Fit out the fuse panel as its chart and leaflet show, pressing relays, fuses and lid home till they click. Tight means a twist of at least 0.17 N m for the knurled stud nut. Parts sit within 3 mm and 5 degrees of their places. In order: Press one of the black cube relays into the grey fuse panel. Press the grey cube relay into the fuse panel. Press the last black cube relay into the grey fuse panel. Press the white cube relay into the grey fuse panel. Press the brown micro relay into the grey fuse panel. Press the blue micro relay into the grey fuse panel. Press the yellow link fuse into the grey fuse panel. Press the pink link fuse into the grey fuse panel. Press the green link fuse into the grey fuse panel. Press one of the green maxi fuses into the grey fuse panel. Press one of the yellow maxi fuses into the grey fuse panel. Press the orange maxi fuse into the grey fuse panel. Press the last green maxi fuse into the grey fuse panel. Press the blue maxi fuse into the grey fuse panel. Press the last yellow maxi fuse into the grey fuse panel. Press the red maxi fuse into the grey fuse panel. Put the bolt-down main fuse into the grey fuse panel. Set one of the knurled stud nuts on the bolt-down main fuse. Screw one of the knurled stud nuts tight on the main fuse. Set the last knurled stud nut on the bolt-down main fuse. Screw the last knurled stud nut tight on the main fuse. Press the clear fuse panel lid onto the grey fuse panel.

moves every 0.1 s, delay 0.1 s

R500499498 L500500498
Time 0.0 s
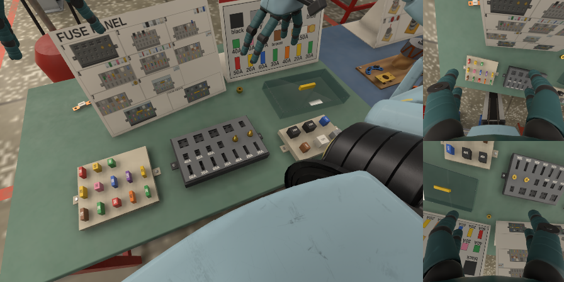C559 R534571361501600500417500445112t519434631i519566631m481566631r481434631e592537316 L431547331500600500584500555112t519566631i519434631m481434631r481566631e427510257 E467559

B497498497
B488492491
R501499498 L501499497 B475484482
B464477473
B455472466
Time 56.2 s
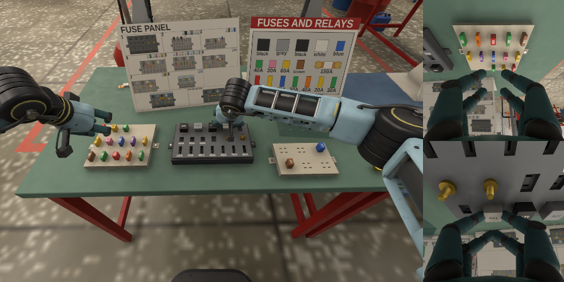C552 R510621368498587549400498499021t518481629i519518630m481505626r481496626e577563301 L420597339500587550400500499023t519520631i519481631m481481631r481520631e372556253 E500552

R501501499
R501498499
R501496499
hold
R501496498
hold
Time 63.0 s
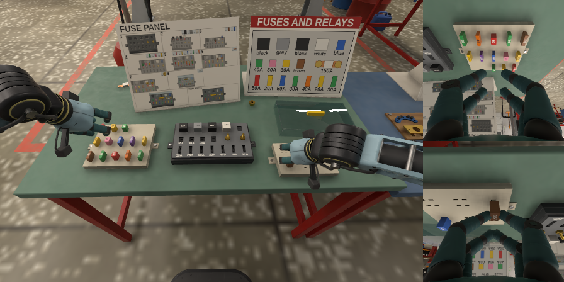C552 R557617332499587550400500498008t518490630i519515631m481504628r481495628e620557261 L420596339500587550400500499023t519520631i519481631m481481631r481520631e372556253 E500552

R473465510
R457478517
R445491522e465500558
R439496524500500501500e458500559
R437498524
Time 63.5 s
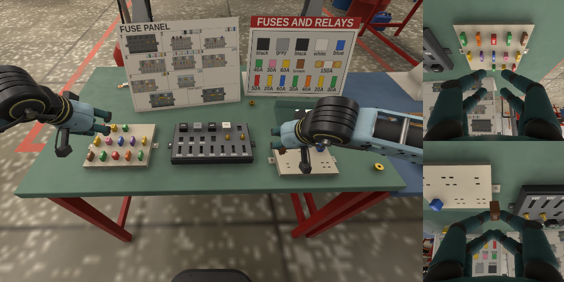C552 R544609338499587549400501498008t518490630i519515631m481504628r481495628e611556278 L420597339499587550400500499023t519520631i519481631m481481631r481520631e372556253 E500552

R437499523
R438499523
R438500523
R438500524e442502535
R438500523501500502500e443501529
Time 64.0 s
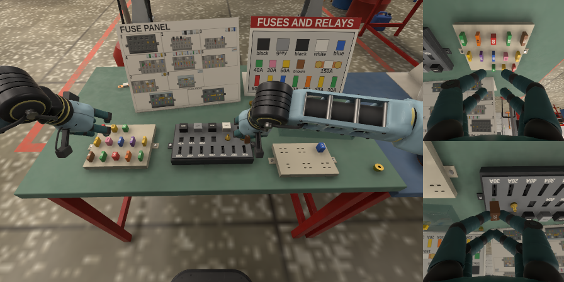C552 R520609347499587549400500498008t518490630i519515631m481504628r481495628e590557296 L420597339499587550400500499023t519520631i519481631m481481631r481520631e372556252 E500552

R443504521e445503523
R451510518e453506516
R468517512
R483520507501499501500
R495516502
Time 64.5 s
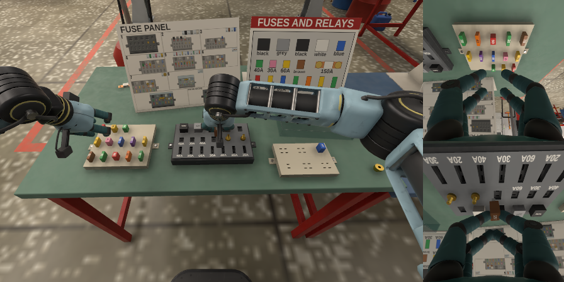C552 R500612355498587549400499498008t518490630i519515631m481504628r481495628e573559302 L420597338500587550400500499023t519520631i519481631m481481631r481520631e372556252 E500552

hold
hold
hold
R501500499
hold
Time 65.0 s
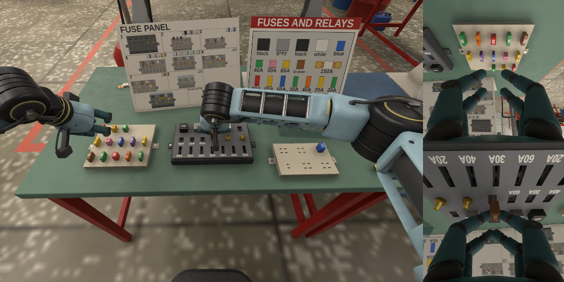C552 R499616355497587549400498497008t518490630i519515631m481504628r481495628e573560302 L420597339500587550400500499023t519520631i519481631m481481631r481520631e372556252 E500552

hold
hold
R502500499
Ri500459470
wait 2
R503501498500501503500
R505503498500502505500
R505505498
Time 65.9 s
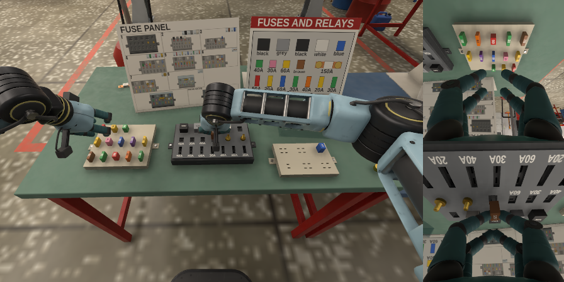C552 R500616355496587549400496498008t518490630i519515631m481504628r481495628e574561302 L420597339500587550400500499023t519520631i519481631m481481631r481520631e372556252 E500552

R503506499
R502508499
R501509499
R501507499
hold
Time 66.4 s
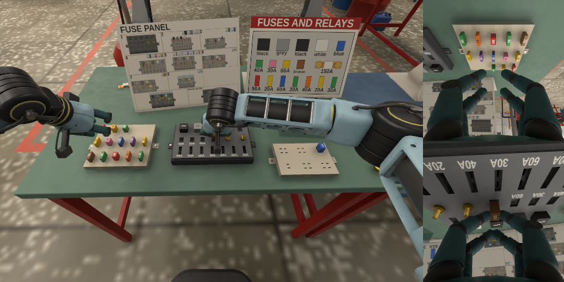C552 R500619355494587550400494499008t518490630i519515631m481504628r481495628e575563301 L420597339500587550400500499023t519520631i519481631m481481631r481520631e372556252 E500552

hold
Rt501525485i500458469m500470476
hold
hold
R501505499
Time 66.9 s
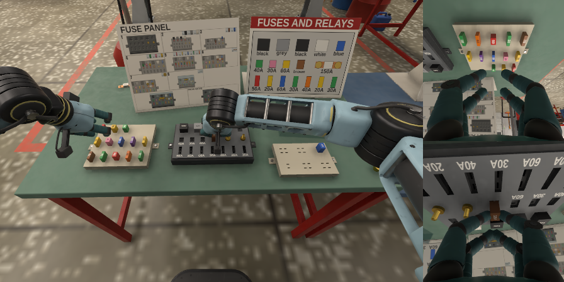C552 R500619355494587549400494499008t519490630i519515631m481504628r481495628e575563302 L420597339500587550400500499023t519520631i519481631m481481631r481520631e372556253 E500552

R501508499
R501511499
R501512499
R501513499
R501513499
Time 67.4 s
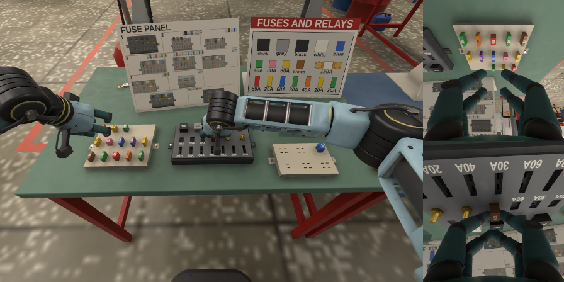C552 R500621356494587550400494499008t518490630i519515630m481504628r481495628e575564302 L420597339500587550400500499023t519520631i519481631m481481631r481520631e372556253 E500552

hold
R501508499t500527483i500460471
R501505499
R501501499
R501498499
R501496499
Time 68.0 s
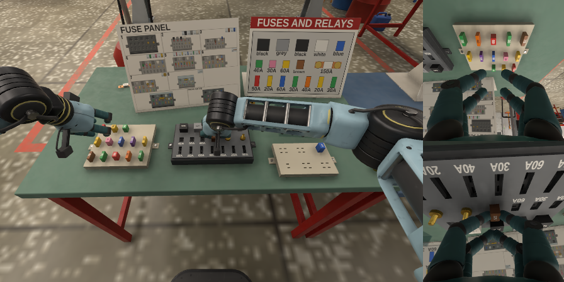C552 R500621356494587549400494499008t518490629i519515630m481504628r481495628e574564302 L420597339500587550400500499023t519520631i519481631m481481631r481520631e372556253 E500552

hold
hold
hold
Rt500514493i500477489m500483490r500517490
Rt499500500i500499500m500501500r500501500
Rt500498500i500502500m500502500r500498500
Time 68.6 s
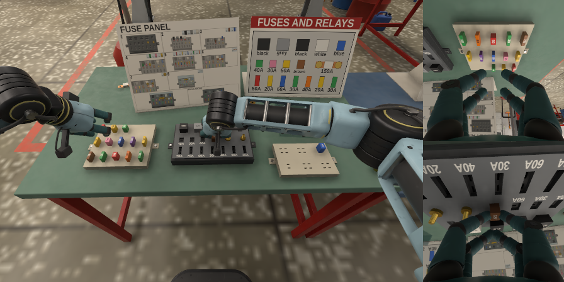C552 R500621355494587549400494499011t518489630i519516631m481506628r481494628e575564301 L420597338500587550400500499023t519520631i519481631m481481631r481520631e372556252 E500552

Rt500496500i500504500m500504500r500496500
Rt500493500i500507500m500509501r500491501
Rt500492501i500507500m500511502r500490502
Ri500503500m500510502r500490502
Ri500499500m500507502r500493502
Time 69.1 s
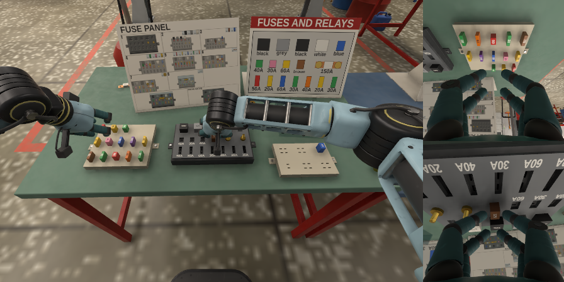C552 R500620355494587549400494499027t518480631i519523631m481516630r481484630e575564301 L420597339500587550400500499023t519520631i519481631m481481631r481520631e372556252 E500552

hold
Rm500503501r500497501
R502493499
R505483498
R517477497e516487497
R536480495e531487491
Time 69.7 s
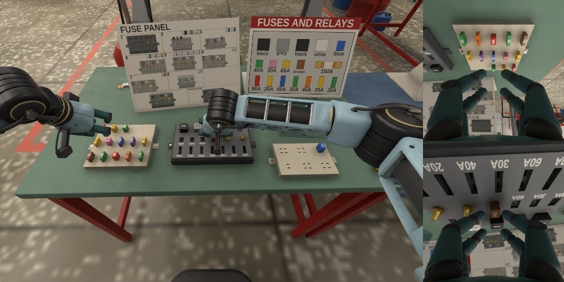C552 R501618355494587549400494499025t518479631i519521631m481521631r481479631e576562301 L420597339500587550400500499023t519520631i519481631m481481631r481520631e372556252 E500552

R554487495500500499500e546489483
R566494493
R572498493500500498500
R574499492500500498500
R574500492
